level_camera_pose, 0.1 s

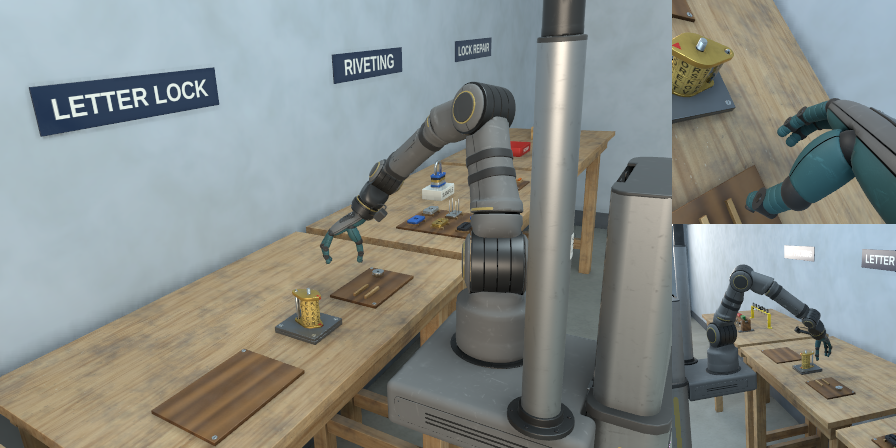R -15 482 1186, 0 100 -1, -99 0 16, 60, tips 13 3 104, 20 76 105, 5 75 105. Base. Camera 595, -2 32 95, 100 7 0
R496621547500600499401500516060t500500500i500500500m500500500 B500500500

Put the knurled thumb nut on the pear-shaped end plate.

R507625561500600500400500496049t500506500i500493500m500495500
